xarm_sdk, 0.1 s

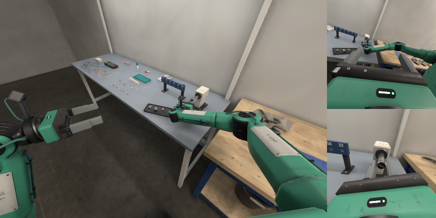R 806 -294 125, 66 -75 0, -71 -62 32, 31. L 443 174 384, 44 -89 -7, -86 -45 26, 110. Camera 139 -8 646, 75 -8 -66, -11 -99 0
right.set_servo_cartesian([805.8, -294.3, 124.9, 89.3, -71.4, 41.9])
right.set_gripper_position(238)
left.set_servo_cartesian([443.3, 174.1, 384.2, 105.3, -74.5, 11.6])
left.set_gripper_position(850)

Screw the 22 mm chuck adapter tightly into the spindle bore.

right.set_servo_cartesian([805.9, -293.9, 124.8, 89.9, -44.1, 41.4])
left.set_servo_cartesian([443.1, 174.2, 384.2, 105.4, -74.5, 11.5])
